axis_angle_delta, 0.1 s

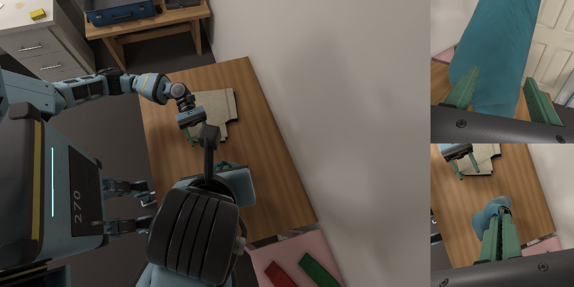R 499 -114 1375, 29 40 -87, 96 -13 25, 3. L 486 89 1062, 13 -99 -9, -99 -13 -1, 59. Base. Camera 460 -191 1763, 10 33 -94, 96 -28 0

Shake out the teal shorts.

right position: 0.0 0.0 0.1; rotation: 0.89 -0.45 0.03 0.1; gripper: 0.5
left position: 0.0 0.0 0.0
